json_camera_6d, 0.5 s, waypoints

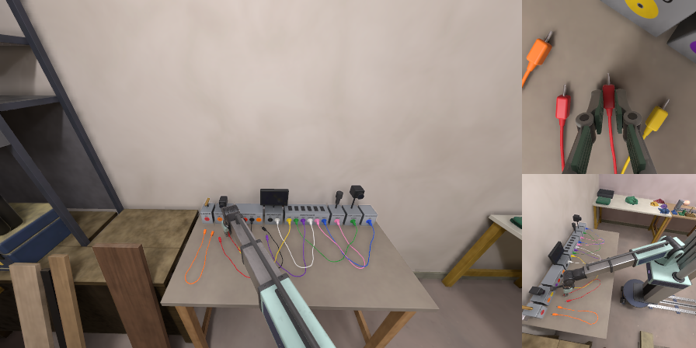R -190 346 1056, -18 68 72, 84 -27 46, 13. Base. Camera 1691, 0 -86 -50
{"arm": {"position": [-0.190, 0.346, 1.056], "rotation": [-0.507, -0.686, 0.522, 0.844, -0.271, 0.464], "gripper": 0.013}, "base": [0.000, 0.000, 0.000]}

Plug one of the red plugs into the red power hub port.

{"arm": {"position": [-0.155, 0.310, 1.048], "rotation": [-0.311, -0.733, 0.605, 0.944, -0.166, 0.284], "gripper": 0.000}, "base": [0.000, 0.000, 0.000]}
